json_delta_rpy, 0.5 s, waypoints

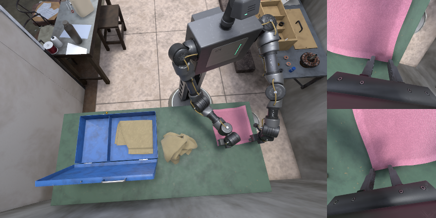R 574 -73 40, 0 0 -100, 22 98 0, 37. L 627 159 40, 0 0 -100, 22 97 0, 36. Base. Camera 594 -524 1333, -32 9 -94, 35 94 -3

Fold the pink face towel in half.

{"right": {"position": {"x": 0.0, "y": 0.0, "z": -26.0}, "grip": 0.34}, "left": {"position": {"x": 0.0, "y": 0.0, "z": -26.0}, "rotation": {"roll": 0.0, "pitch": -0.1, "yaw": 0.0}}, "base": {"forward": -0.2, "left": 0.0, "turn_left": 0.0}}
